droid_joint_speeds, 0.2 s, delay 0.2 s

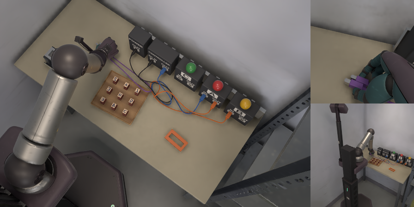R joints -7 64 10 95 0 -22 26, 614 197 16, 7 43 -90, 99 -16 0, 12, tips 16 28 124, 15 65 125, 7 45 63, -10 43 56, -22 42 51. Torso joints 802. Camera 183 -386 1461, 24 16 -96, 58 -81 0

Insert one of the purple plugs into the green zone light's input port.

[0.00, 0.00, 0.00, 0.01, 0.00, 0.00, 0.00, 0.80, 0.001, -0.028, -0.001, 0.001, 0.029, 0.001, 0.000, -0.001, 0.009, 0.000, -0.003, 0.005, 0.000, 0.000, 0.000, 0.000]
